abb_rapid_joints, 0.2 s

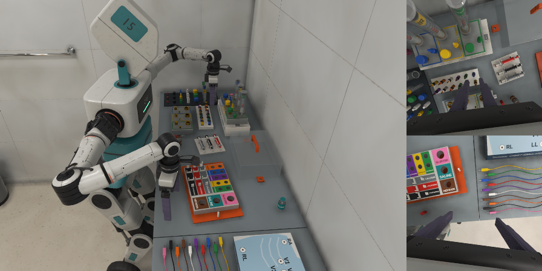R joints 130 84 -116 122 -79 99 -142, 339 -380 168, 0 0 -100, 0 -100 0, 128. L joints 109 74 -95 109 -81 100 -136, 400 377 176, 0 0 -100, 14 -99 0, 29. Torso joints 342. Base. Camera 534 -1110 994, -10 81 -58, 99 13 2
T_ROB_R: MoveAbsJ [130.3,83.7,-116.3,122.0,-79.0,99.4,-141.7], vmax, fine, tool0;
T_ROB_R: g_MoveTo 128.0;
T_ROB_L: MoveAbsJ [108.6,74.1,-95.3,109.2,-80.8,100.1,-136.0], vmax, fine, tool0;
T_ROB_L: g_MoveTo 29.5;
Set_torso [342.1];
Set_base [0.0,0.0,0.0];

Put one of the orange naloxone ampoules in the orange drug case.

T_ROB_R: MoveAbsJ [130.3,83.6,-116.2,122.0,-79.0,99.4,-141.7], vmax, fine, tool0;
T_ROB_L: MoveAbsJ [106.3,80.7,-95.7,108.6,-83.9,98.9,-141.9], vmax, fine, tool0;
